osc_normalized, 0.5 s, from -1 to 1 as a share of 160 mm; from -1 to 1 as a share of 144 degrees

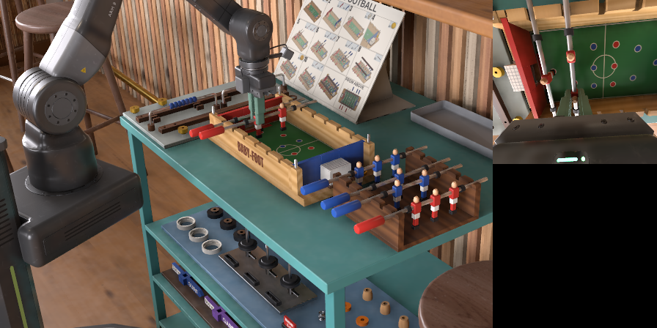R 507 -176 90, -1 0 -100, -33 -94 0, 12. Base. Camera -849 -1341 897, 66 59 -46, 64 -77 -7

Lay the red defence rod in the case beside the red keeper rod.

[-0.002, 0.002, -0.050, 0.000, 0.000, 0.000, 0.87, 0.000, 0.000, 0.000]
